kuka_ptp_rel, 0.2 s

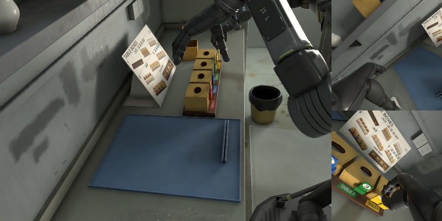R joints 75 87 -85 99 63 -43 21, 461 -533 159, 8 -18 -98, 100 -1 8, 0, tips 15 38 124, 24 51 125, 6 53 125, -10 43 56, -22 41 51. L joints 109 58 -62 104 84 -104 43, 432 290 473, 0 0 -100, -100 0 0, 96, tips 15 12 123, 21 -106 124, 4 -106 125, -13 -107 122, -28 -104 102. Torso joints 355. Base. Camera 332 990 793, 24 -80 -56, -97 -23 -9

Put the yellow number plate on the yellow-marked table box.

R: PTP_REL {A1 -0.46, A2 -1.27, A3 0.84, A4 -8.48, A5 7.15, A6 2.32, A7 -10.19}
